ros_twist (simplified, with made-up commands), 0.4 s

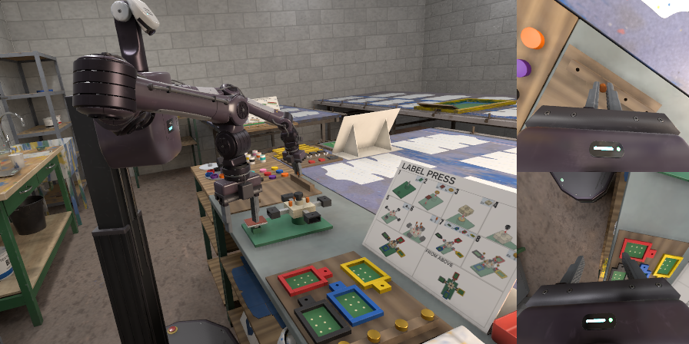R 354 -289 211, 0 0 -100, 82 57 0, 70. L 584 531 70, 18 19 -96, 74 -67 1, 13. Base. Camera 429 -1051 575, -3 96 -29, 100 0 -9

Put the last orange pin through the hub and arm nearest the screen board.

right_twist: {linear: {x: -0.001, y: 0.000, z: 0.000}, angular: {x: 0.00, y: 0.00, z: 0.00}}
right_gripper: {position: 0.070}
left_twist: {linear: {x: -0.004, y: -0.059, z: 0.118}, angular: {x: 0.00, y: 0.02, z: 0.09}}
left_gripper: {position: 0.007}
cmd_vel: {linear: {x: 0.000, y: 0.000}, angular: {z: 0.000}}
